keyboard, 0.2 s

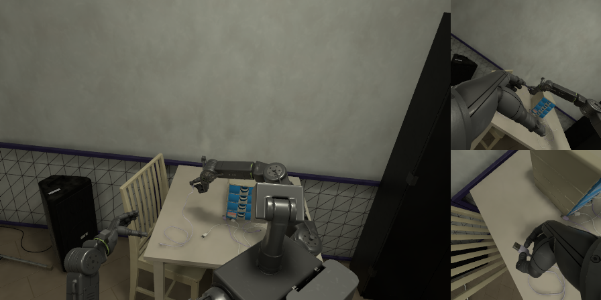R -87 866 1267, -81 56 18, 57 68 47, 5, tips 15 25 91, 16 48 91, 5 37 54, -9 35 48, -18 35 44. L -212 674 761, 85 18 50, 49 8 -87, 81, tips 13 10 103, 18 -89 104, 3 -90 105, -11 -90 102, -24 -88 86. Camera 1061, 4 46 89, 100 -8 0

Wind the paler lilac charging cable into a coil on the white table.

R> a36 f27 s3 i10 q15 l3 x5
